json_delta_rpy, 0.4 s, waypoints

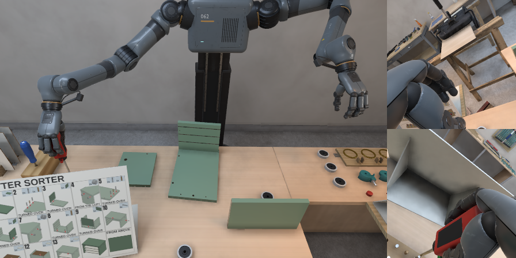R 631 -594 217, 1 -2 -100, 100 0 1, 35, tips 8 20 122, 25 68 124, 6 76 124, -15 70 121. L 555 421 339, 11 3 -99, -96 -26 -11, 36, tips 17 -21 124, 26 -73 125, 6 -73 124, -15 -74 121. Base. Camera 1287 -111 830, -78 0 -62, -1 100 1

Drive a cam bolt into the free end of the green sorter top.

{"right": {"position": {"x": -0.9, "y": 0.8, "z": -3.4}, "rotation": {"roll": -0.1, "pitch": 0.0, "yaw": 0.0}, "grip": 0.21, "thumb": {"thumb_x": 12.7, "thumb_y": 47.1, "thumb_z": -20.2}, "index": {"index_x": -1.7, "index_y": -26.1, "index_z": -10.5}, "middle": {"middle_x": 0.0, "middle_y": -16.5, "middle_z": -5.0}, "ring": {"ring_x": 1.0, "ring_y": -7.2, "ring_z": -1.8}}, "left": {"position": {"x": -0.3, "y": 0.4, "z": 0.0}, "thumb": {"thumb_x": -0.2, "thumb_y": -0.7, "thumb_z": -0.7}, "index": {"index_x": 0.2, "index_y": 0.1, "index_z": 0.0}, "middle": {"middle_x": 0.0, "middle_y": 0.0, "middle_z": 0.3}, "ring": {"ring_x": -0.4, "ring_y": -0.5, "ring_z": 0.0}}}
